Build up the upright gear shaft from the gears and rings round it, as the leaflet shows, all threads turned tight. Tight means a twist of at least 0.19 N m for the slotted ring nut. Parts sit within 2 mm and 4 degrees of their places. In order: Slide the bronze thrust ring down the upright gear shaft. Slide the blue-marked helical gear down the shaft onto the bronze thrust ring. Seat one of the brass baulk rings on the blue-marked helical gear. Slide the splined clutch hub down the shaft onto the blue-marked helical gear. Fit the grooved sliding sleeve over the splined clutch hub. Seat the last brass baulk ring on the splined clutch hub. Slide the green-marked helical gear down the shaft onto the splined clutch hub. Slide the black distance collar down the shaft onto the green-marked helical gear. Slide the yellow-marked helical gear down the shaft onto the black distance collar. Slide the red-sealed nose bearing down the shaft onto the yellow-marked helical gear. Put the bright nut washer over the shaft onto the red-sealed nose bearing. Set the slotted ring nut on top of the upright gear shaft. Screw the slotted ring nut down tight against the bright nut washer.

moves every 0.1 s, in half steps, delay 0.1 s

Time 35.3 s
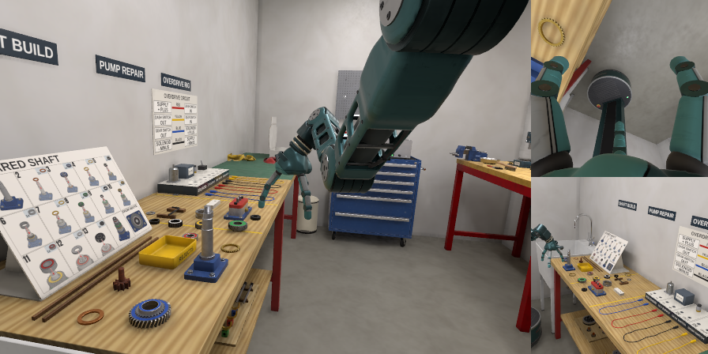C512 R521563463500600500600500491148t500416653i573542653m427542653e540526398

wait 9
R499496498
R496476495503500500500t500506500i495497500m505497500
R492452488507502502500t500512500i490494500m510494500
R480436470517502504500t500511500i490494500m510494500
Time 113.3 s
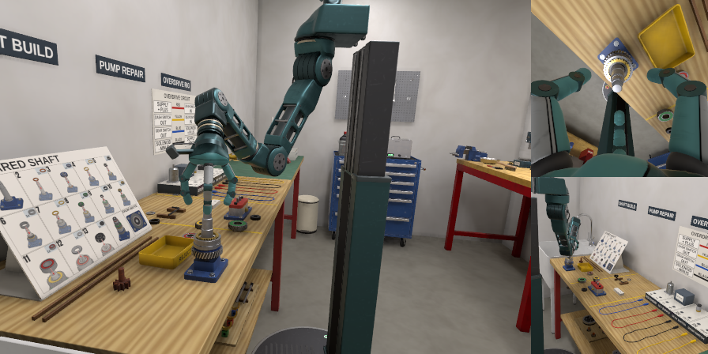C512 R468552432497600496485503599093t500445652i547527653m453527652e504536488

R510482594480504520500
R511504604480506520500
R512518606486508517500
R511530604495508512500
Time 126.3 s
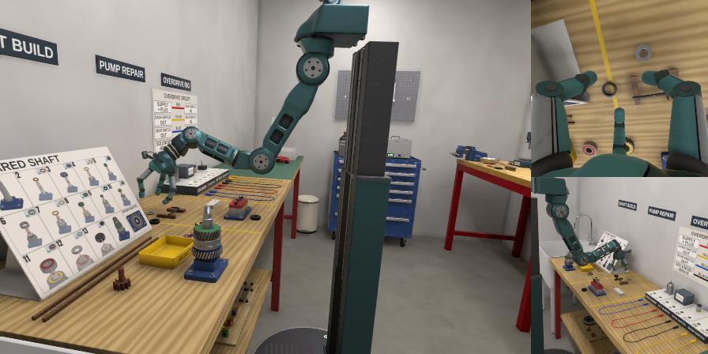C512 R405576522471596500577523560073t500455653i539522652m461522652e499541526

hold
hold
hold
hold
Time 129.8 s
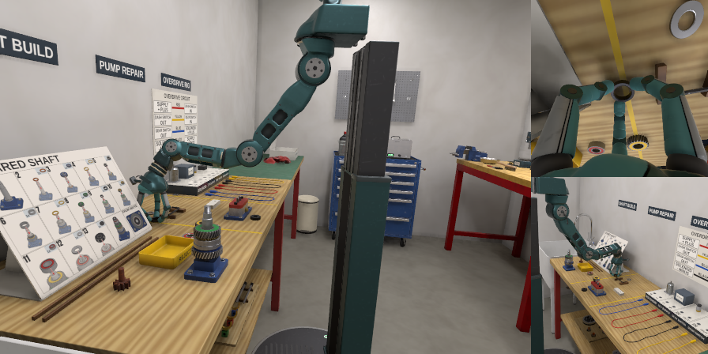C512 R408590510498600500580501560029t500482651i522513652m478513651e491537521

R554436459497494527500
R560438451495492531500
R564444442493490532500
R566448435492488528500
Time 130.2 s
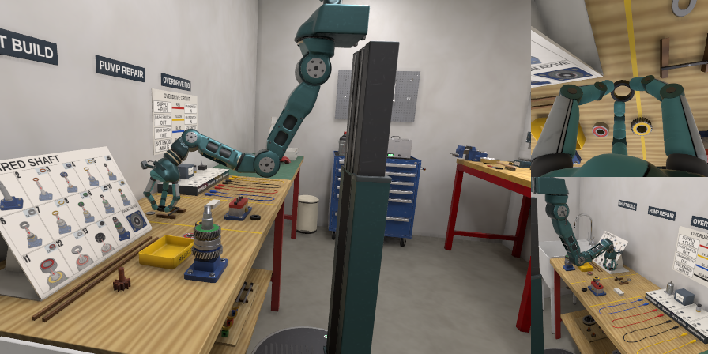C512 R417578503481598497575517563029t500482651i522513652m478513651e505543520

R568448428494486518500
R567448424495484507500
R565450423496484501500
R564454418496482498500
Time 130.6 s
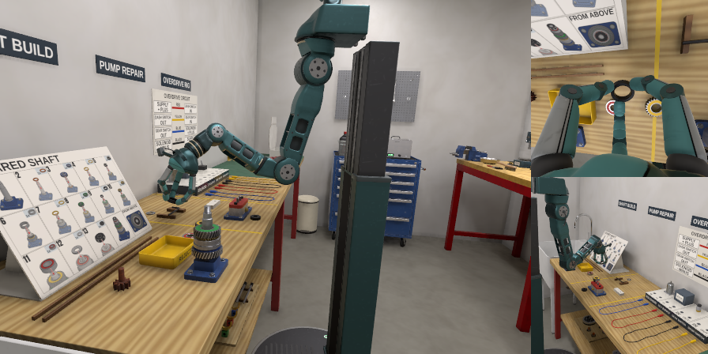C512 R431567488467594490566530569029t500482651i522513652m478513651e519548518

R563456417497482497500
R562456412496482495500
R560458411496482495500
R558460411498480494500
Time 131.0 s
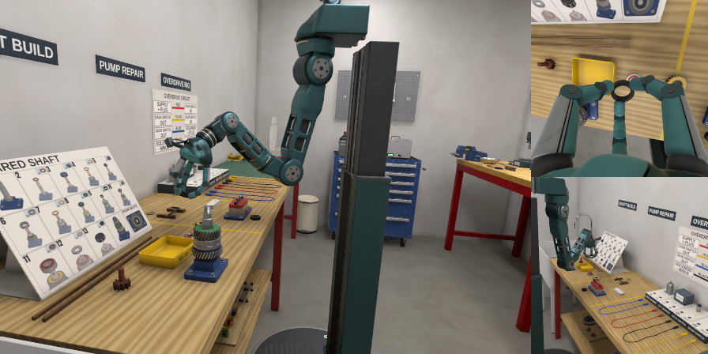C512 R446556468471594484556531577029t500482651i522513652m478513651e520548513

R554464409504480489500
R548466409510482481500
R544470410516484476500
R539474411520486475500
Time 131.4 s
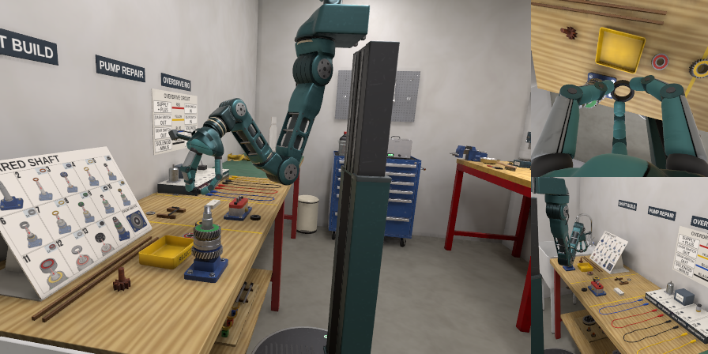C512 R456550452480597484548524584029t500482651i522513652m478513651e514545504

R539482411522486476500
R536490413519486479500
R528504431512490487500t500513494i480490490m520490490
R516516454506494495500i480490490m520490490
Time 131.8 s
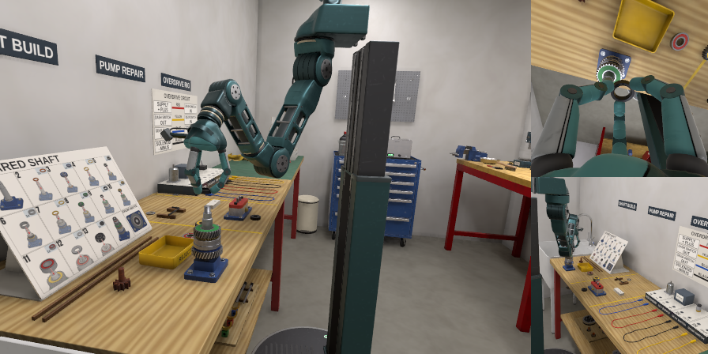C512 R465546432499600499541502591029t500482651i522513652m478513651e505534484

R507516478i480490490m520490490
Ri480490490m520490490
R500500503499500498500i480490490m520490490
Ri480490490m520490490
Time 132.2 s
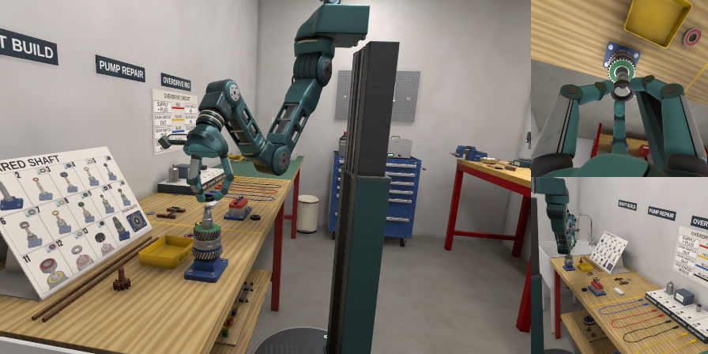C512 R467549428500600500539500592029t500482651i522513652m478513651e506534483

Ri480490490m520490490
R502502499i480490490m520490490
R500516500i480490490m520491490
R500530500i479490490m520491490
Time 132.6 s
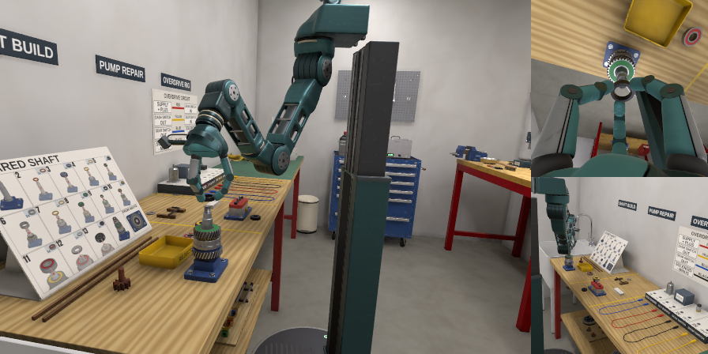C512 R467549428500600500539500592029t500482651i522513652m478513651e506534483

R500536500i479490490m520491490
R500536500i479490490m520491490
R500536500i479490490m520491490
R500534500i479490490m520491490
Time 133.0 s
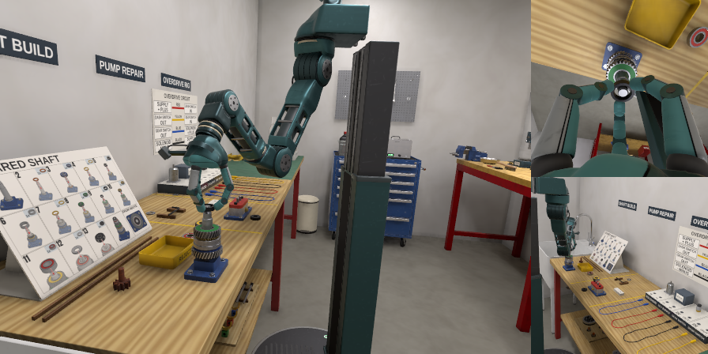C512 R467556428500600500539500592029t500482651i522513652m478513651e508536486

R500534500i479490490m520491490
R500532500498500501500i479490490m520491490
R500530500t500512494i479490490m520491491
R500526500i479490490m520491491
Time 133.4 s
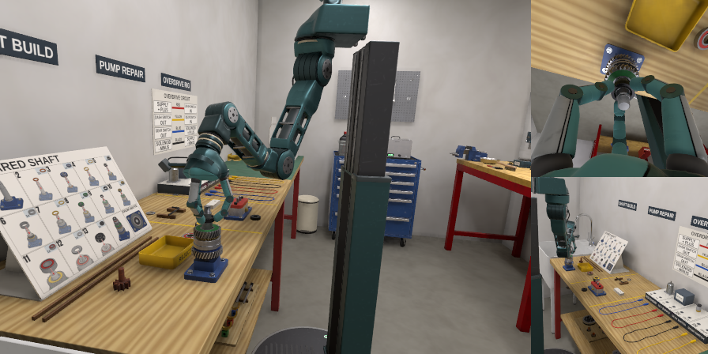C512 R467564428500600500539500592029t500482651i522513652m478513651e510539489

R500514500i479490490m520491491
Ri479490490m521491490
Ri479491490m521491490
Ri479491490m521491490
Rt500512495i479491490m521491490
Ri479491490m521491490
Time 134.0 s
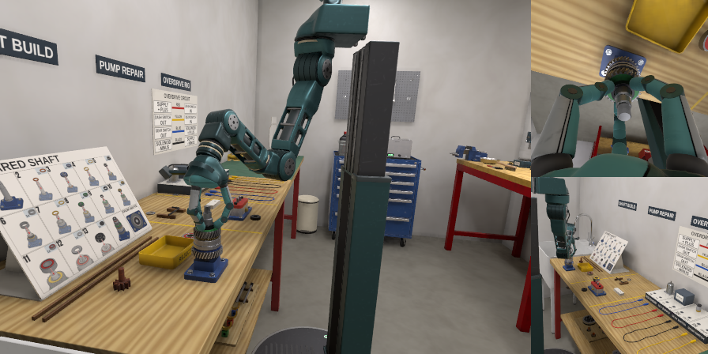C512 R467566428500600500539500592029t500482651i522513652m478513651e511539489

Rt500506498i489495496m511495496
R500500500t500500499i499500500m501500500
Rt500499499i501500500m499500500
Rt500499500i501501500m499501500
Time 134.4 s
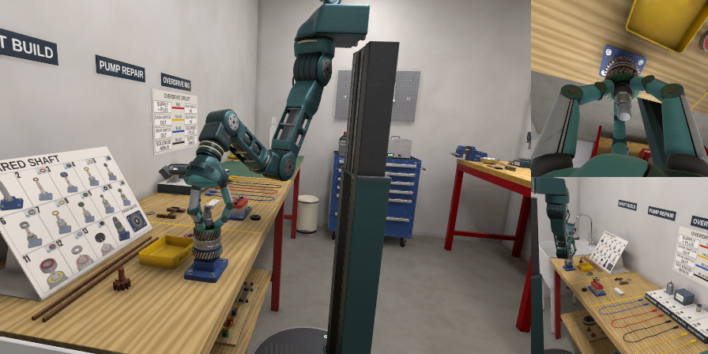C512 R467566428500600500539500592032t500481652i523514652m477513652e511539489

Rt500498500i501501500m498501500
Rt500498500i502501500m498501500
R500500500i502501500m498501500
R500488500t500494500i505503500m495503500
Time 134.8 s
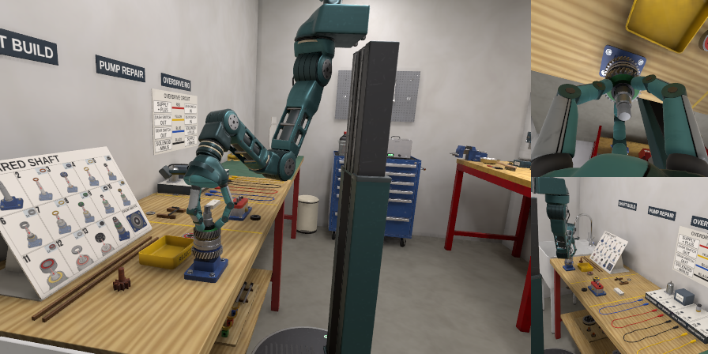C512 R467566428500600500539500592035t500479651i525514652m476514652e511539489

R500464500t500486501i511506500m489506500
R500438506497500503500t500481501i514508500m486508500
R497414515492498507500t500479501i516509501m485509501
R496416538486498512500t500482500i514508500m487508500
